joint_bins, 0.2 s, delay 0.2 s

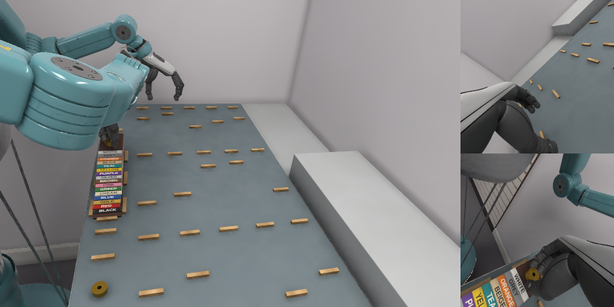R joints 71 4 -96 83 91 -51 -43, 336 118 86, 2 -1 -100, -42 91 -2, 19, tips 14 30 124, 24 65 125, 6 64 124. L joints 12 31 2 107 28 -76 8, 483 358 103, 0 -1 -100, -100 0 0, 66, tips 15 -7 124, 21 -87 126, 4 -87 125. Torso joints 365. Base. Camera 413 -629 512, 26 81 -52, 97 -24 10

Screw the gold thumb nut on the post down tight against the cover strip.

105 132 140 154 43 100 234 7 128 129 128 128 127 128 128 127 128 128 128 128 128 128 128 128 174 128 128 128 128 128 128 128 128 128 128 128 128 128
